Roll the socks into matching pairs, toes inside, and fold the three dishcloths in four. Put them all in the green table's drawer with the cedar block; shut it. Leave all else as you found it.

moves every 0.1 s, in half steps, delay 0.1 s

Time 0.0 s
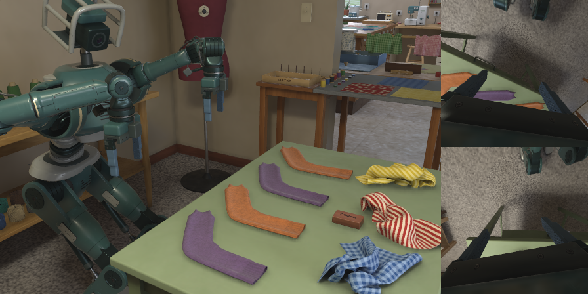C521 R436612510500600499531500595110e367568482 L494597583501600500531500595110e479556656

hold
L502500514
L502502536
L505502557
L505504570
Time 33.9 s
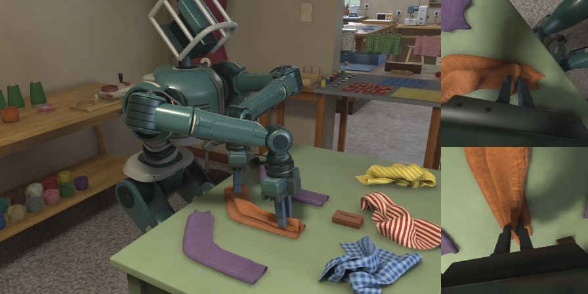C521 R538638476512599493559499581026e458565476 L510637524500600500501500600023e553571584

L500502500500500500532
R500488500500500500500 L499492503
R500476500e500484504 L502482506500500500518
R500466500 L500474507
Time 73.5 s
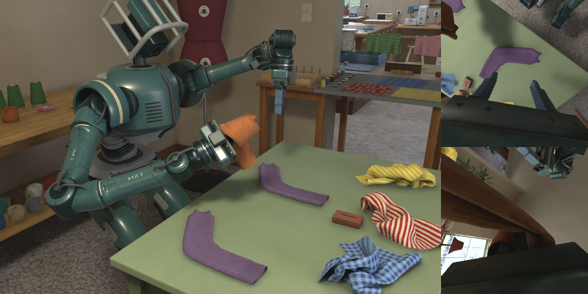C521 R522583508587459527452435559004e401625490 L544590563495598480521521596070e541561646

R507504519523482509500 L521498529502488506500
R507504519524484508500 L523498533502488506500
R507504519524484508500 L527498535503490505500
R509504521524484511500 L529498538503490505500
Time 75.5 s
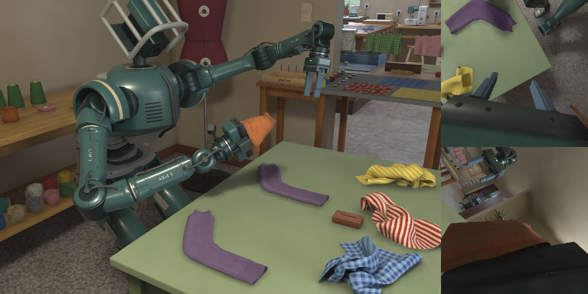C521 R535590535585463537476409466004e418628493 L578588607485597481477515596070e541565668

R520510535521488515500 L517500520502488506500
R519510537522488516500 L515500516503488505500
R519512537521488518500 L513502513502490506500
R519514537519488519500 L511502510499492506500
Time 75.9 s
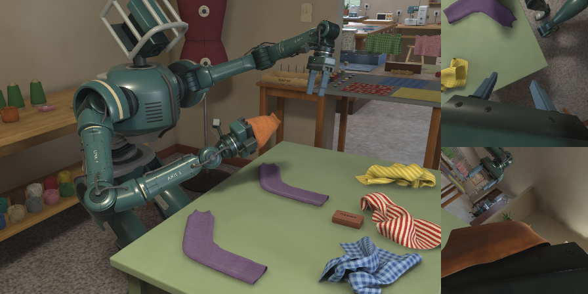C521 R539592543586467539490414451004e423630495 L581588610482596481469513594070e541565668

R522514538520488520500 L507504507499492506500
R523514540520488520500 L507504507502492506500
R522514541520488520500 L509506506502492506500
R523514543519488521500 L509510506500492507500
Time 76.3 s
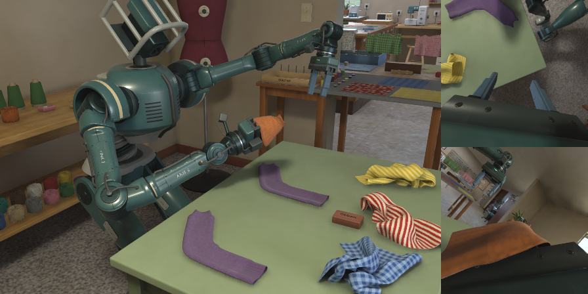C521 R543595551587474542506422438004e430631499 L583589612478595480463511592070e541566667

R524514544519490521500 L508510505500492507500
R524514544519490521500 L506510506499492506500
R524518544520488523500 L506512506499490506500
R525516546520488523500 L506514506500490507500
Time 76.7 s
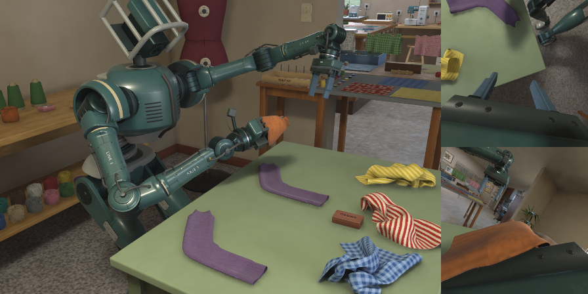C521 R548598561587482546523433429004e437633504 L584591613475594477456510589070e542567667

R526516548519490521500 L508514505500492507500
R527516549519490521500e536504529 L507514503500492507500
R527516549519490521500e535500528 L505514504499492506500
R527516549520490520500e534508538 L505514504500492504500
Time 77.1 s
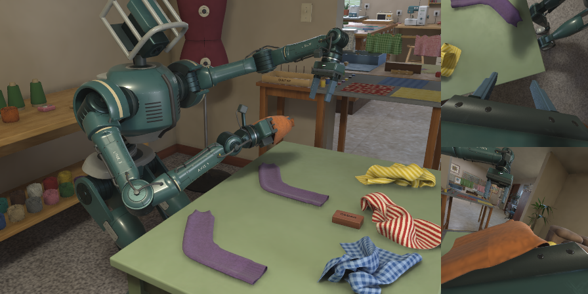C521 R554601571586488550538448424004e444634510 L586594614472593476450508587070e542569666

R528518551521490522500e533516548 L505514504502492506500
R528518551520490520500e532510546 L505514504500492507500
R528516551519490519500e532502542 L504514502500492507500
R527518554520490520500 L504512502499492506500
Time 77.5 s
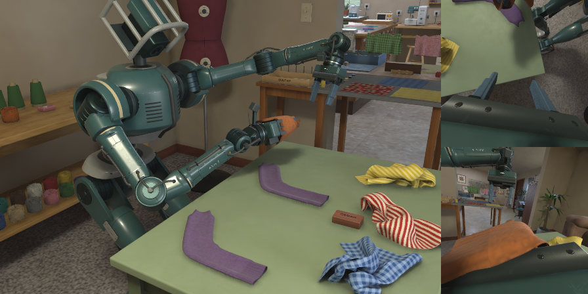C521 R560605582583493555550466420004e451636520 L587597615469591474445505583070e542570666

R527518554520490520500 L504512502499492506500
R530518554522490519500 L504512502500492507500
R531516556521490518500 L504512502500492507500
R531518556519490519500 L504510502500492507500
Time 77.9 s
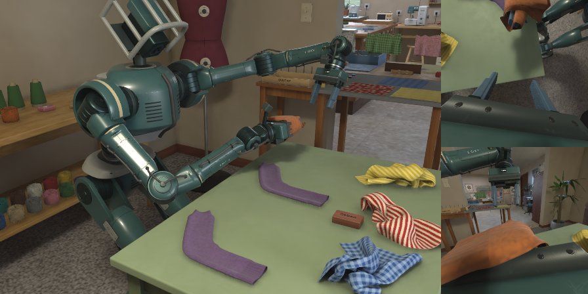C521 R566609594580495560559486421004e458635528 L587600615466590472440502580070e543571665

R531518556519490519500e534480535 L504508502500490507500
R530518554519492519500e532480534 L503506501499492506500
R517510534512494511500e521488525 L502504499499496503500
R506504513
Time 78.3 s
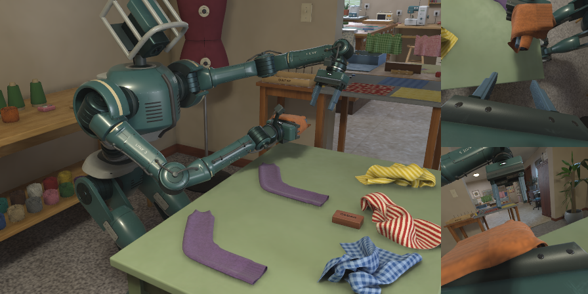C521 R571612605576497565565502424004e464631535 L588601615464588469436501577070e543572665

R500500500501500502500 L500500500
hold
hold
hold
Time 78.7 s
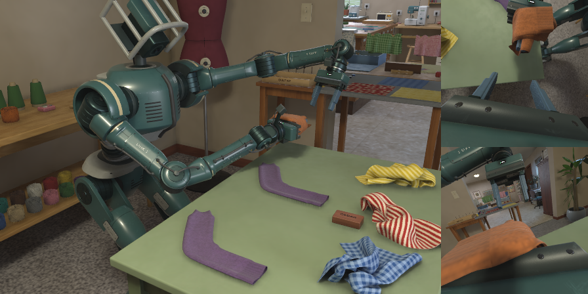C521 R571612605576497565565503424004e464631535 L588601615464588470436500577070e543572665

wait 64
R502502499485496495500 L499500503
R504504500471494492500 L500502504
R507504500466492491500 L502502506
R508506502467492490500 L503502508
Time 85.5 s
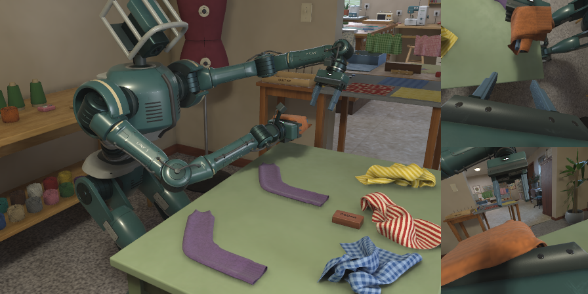C521 R572612605574503567567490426004e467627533 L588601616464588470436500577070e543573665

R509508499466492488500 L503502508
R510506501465492489500 L503504508
R512506500465492489500 L501504509
R512506500465492489500 L502502511
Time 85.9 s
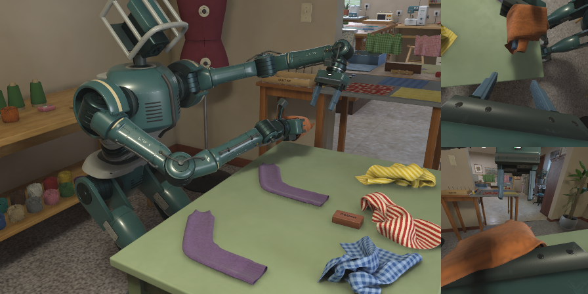C521 R574614604571514569569468436004e470621532 L589602618464588470436500577070e543573666

R511508498465494489500 L502502511
R511506498465494489500 L504502509
R511506498465492489500 L502504511
R512508497465492489500 L502504511
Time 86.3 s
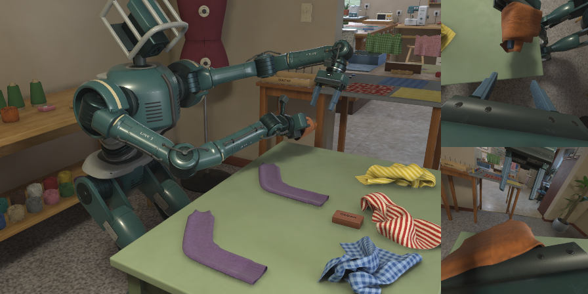C521 R576615604569526568569447450004e473614532 L589602620464588470436500577070e543573667

R512508500465492489500 L502504511
R512506500466492488500 L503502508
R509506496466494488500e516464502 L503502508
R509506496465494489500 L503502508
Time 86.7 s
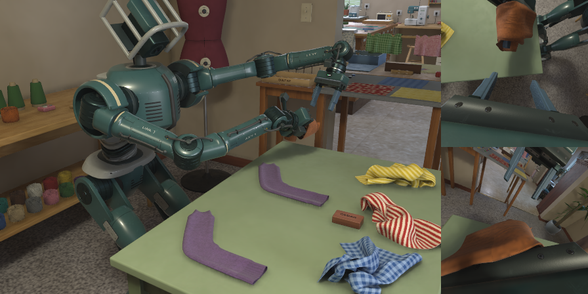C521 R579617604567537564566432469004e476608534 L590603622464588470436500577070e543573668

R508504497465492489500 L502502506
R506504498469492492500 L500502504
R503504498480496494500
hold
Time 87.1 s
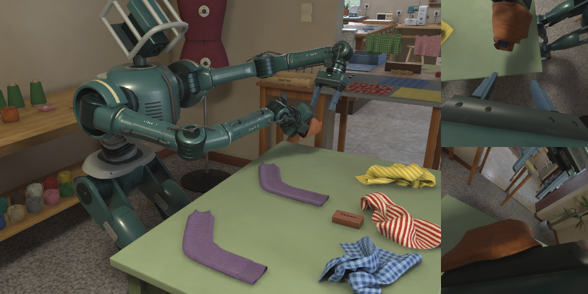C521 R580618603567547557562423490004e478602535 L590604623464588470436500577070e543574668

R500500500 L500500500
hold
hold
hold
